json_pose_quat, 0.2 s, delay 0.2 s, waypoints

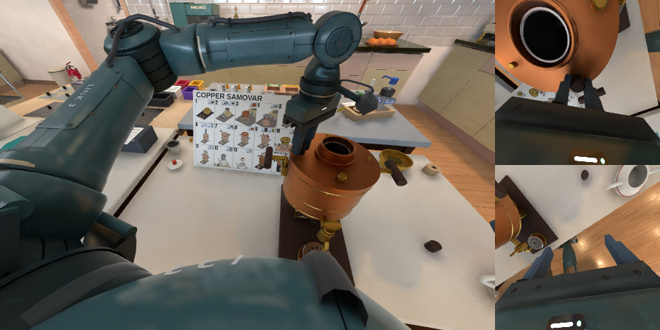R 329 -320 282, 0 1 -100, -13 -99 -1, 98. L 443 27 257, 1 0 -100, -85 52 0, 25. Base. Head 22 45. Camera 105 30 506, 66 26 -70, 37 -93 0
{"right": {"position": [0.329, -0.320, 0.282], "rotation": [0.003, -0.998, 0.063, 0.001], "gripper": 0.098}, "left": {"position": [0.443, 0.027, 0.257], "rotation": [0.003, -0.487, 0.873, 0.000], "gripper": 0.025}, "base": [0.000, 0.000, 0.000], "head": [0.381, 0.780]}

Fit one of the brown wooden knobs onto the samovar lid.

{"right": {"position": [0.330, -0.320, 0.282]}, "left": {"position": [0.444, 0.027, 0.257], "rotation": [0.002, -0.062, 0.998, 0.003], "gripper": 0.012}}
